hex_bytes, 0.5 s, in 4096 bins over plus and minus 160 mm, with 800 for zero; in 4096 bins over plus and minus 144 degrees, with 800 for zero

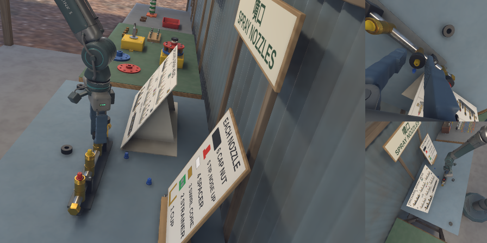R -177 542 839, 0 100 1, -42 -1 91, 44. Base. Camera 1460, 8 48 87, 99 -16 0

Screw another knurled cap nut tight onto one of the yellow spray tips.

8997A580380480B586823800800800
